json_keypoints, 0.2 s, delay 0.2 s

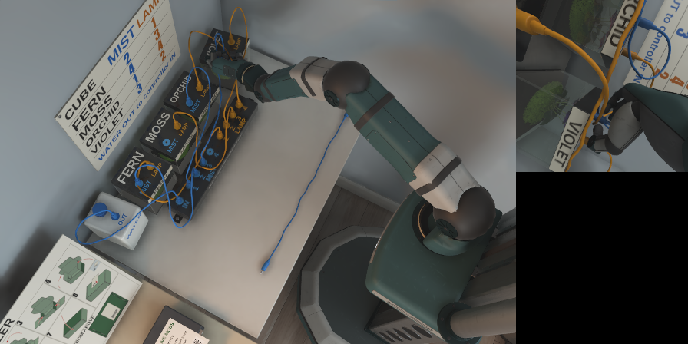R 808 -200 147, 58 -73 -36, 79 61 2, 15, tips 17 25 106, 17 68 108, 6 44 74. Base. Camera 253 469 1361, 19 -31 -93, -83 -56 2
{"arm": {"points": [738.7, -112.5, 190.8, 794.2, -211.1, 147.0, 822.2, -189.3, 147.8], "thumb": [17.2, 25.5, 106.3], "index": [17.1, 68.2, 107.7], "middle": [6.4, 43.7, 74.0]}, "base": [0.0, 0.0, 0.000]}

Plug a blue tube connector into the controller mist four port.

{"arm": {"points": [699.4, -73.4, 214.5, 761.1, -167.8, 170.5, 784.7, -147.6, 171.2], "thumb": [17.2, 29.5, 105.8], "index": [17.2, 64.2, 107.1], "middle": [6.4, 43.7, 73.1]}}
